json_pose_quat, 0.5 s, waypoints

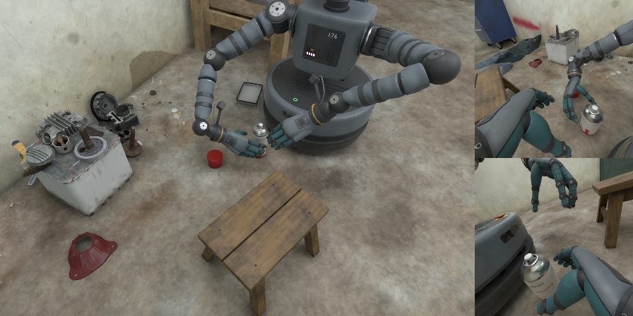R 316 -134 94, -77 26 -58, 32 95 0, 88, tips 15 -5 125, 21 98 125, 4 98 125, -12 99 122, -27 96 107. L 345 -12 218, -26 -37 -89, -83 56 1, 92, tips 15 6 124, 21 -100 126, 4 -101 125, -13 -101 122, -28 -100 104. Camera 1088 224 972, -57 -32 -76, -49 87 0
{"right": {"position": [0.316, -0.134, 0.094], "rotation": [0.450, -0.143, -0.879, -0.072], "gripper": 0.088, "thumb": [0.015, -0.005, 0.125], "index": [0.021, 0.098, 0.125], "middle": [0.004, 0.098, 0.125], "ring": [-0.012, 0.099, 0.122], "little": [-0.027, 0.096, 0.107]}, "left": {"position": [0.345, -0.012, 0.218], "rotation": [0.208, 0.458, -0.858, 0.105], "gripper": 0.092, "thumb": [0.015, 0.006, 0.124], "index": [0.021, -0.100, 0.126], "middle": [0.004, -0.101, 0.125], "ring": [-0.013, -0.101, 0.122], "little": [-0.028, -0.100, 0.104]}}

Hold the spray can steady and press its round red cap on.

{"right": {"position": [0.349, -0.148, 0.116], "rotation": [0.298, -0.156, -0.940, -0.049], "index": [0.021, 0.099, 0.125], "middle": [0.004, 0.099, 0.125], "little": [-0.028, 0.098, 0.106]}, "left": {"position": [0.342, -0.017, 0.217], "thumb": [0.015, 0.007, 0.125], "index": [0.021, -0.099, 0.126], "ring": [-0.013, -0.102, 0.122]}}
